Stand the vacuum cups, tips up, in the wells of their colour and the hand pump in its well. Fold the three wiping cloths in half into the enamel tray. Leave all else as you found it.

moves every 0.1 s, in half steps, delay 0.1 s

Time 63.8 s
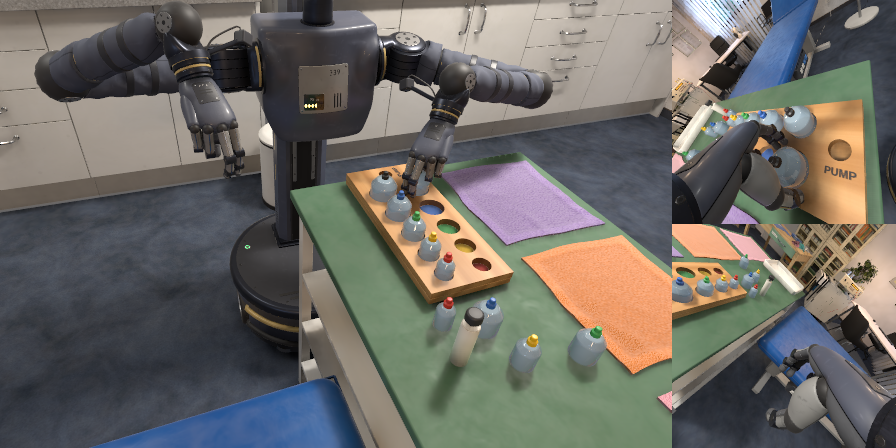C539 R459607423500600500554500416057t515511624i524583625m506583625r490540566l479539560e376592465 L553638461500600500547500588069t515495624i524412626m507412625r490459564l478461559e628609527

Lr500501501
L500498500r500501501
L500488500
L500476500
L500462500
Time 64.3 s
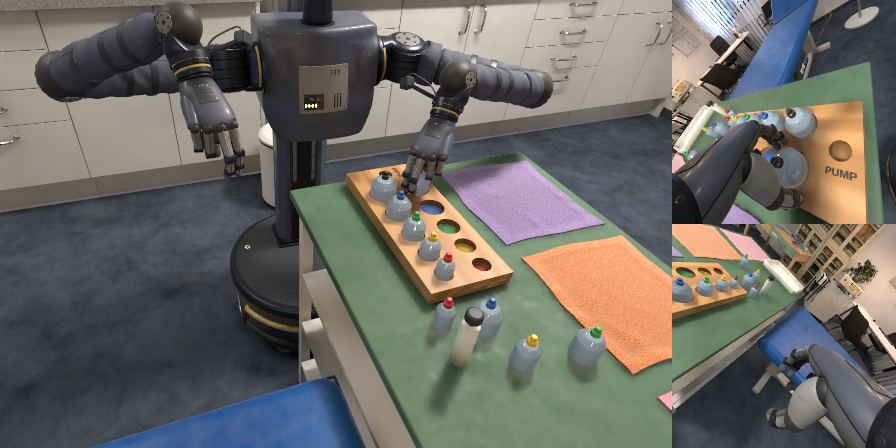C539 R459607423500600500554500416057t515511624i524583625m506583625r490540566l479539560e376592465 L553636461500600500547500588069t515495624i524412626m507412625r490460566l478461559e628609527

L500448500
L502442493
L504444482
L508466458500496500500e490480467
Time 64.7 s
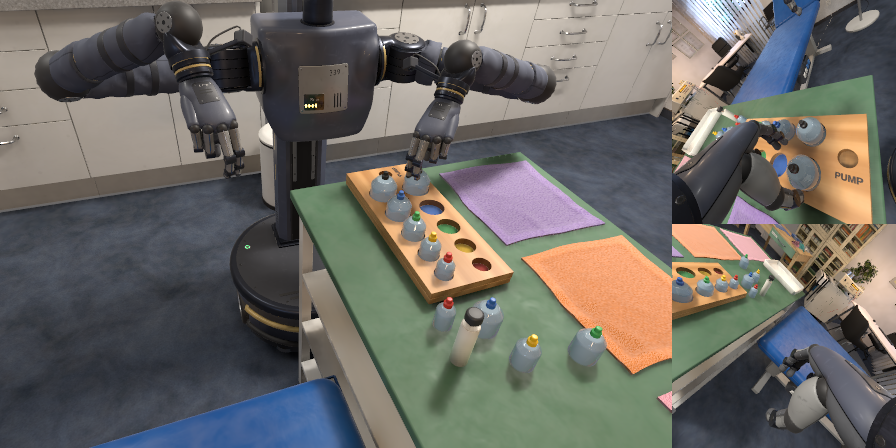C539 R459607423500600500554500416057t515511624i524583625m506583625r490540566l479539560e376592465 L553625460500600500547500588069t515495624i524412626m507411625r490460566l478461559e628605524

L514490433500490500500
L518502422500490500500
L517504421500490500500t500499500
L515504422500490500500
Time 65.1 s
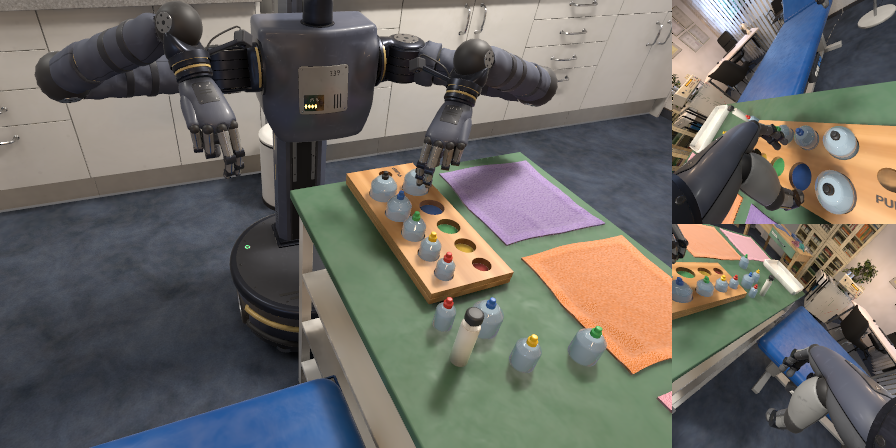C539 R459607422500600500554500416057t515511624i524583625m506583625r490540566l479539560e376592465 L556623445500600500542500591069t515495624i524412626m507411625r490460566l478461559e625603516

L516504424500490500500
L518506422499490498500
L517506421497490500500
L517504421497492500500e476494460
